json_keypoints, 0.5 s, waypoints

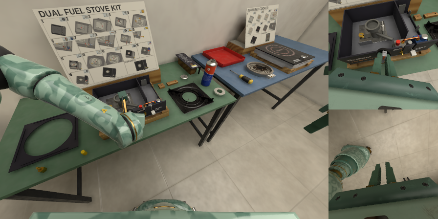R 329 -430 257, 0 -1 -100, 34 -94 1, 14. L 455 147 149, 72 24 -65, 10 -97 -24, 10. Base. Head 0 50. Camera 154 -2 544, 64 0 -77, 0 -100 0
{"right": {"points": [328.9, -428.7, 376.6, 323.1, -414.2, 256.5, 334.6, -445.9, 256.8]}, "left": {"points": [368.5, 118.4, 227.9, 456.2, 132.2, 145.8, 453.2, 161.4, 153.1]}, "base": [0.0, 0.0, 0.000], "head": [0.000, 0.870]}

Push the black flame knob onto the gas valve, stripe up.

{"right": {"points": [328.3, -427.6, 377.4, 322.7, -413.0, 257.2, 334.2, -444.8, 257.6]}, "left": {"points": [357.6, 69.5, 180.9, 454.3, 93.8, 113.4, 449.2, 113.0, 116.0]}, "base": [-0.2, 0.0, 0.000]}
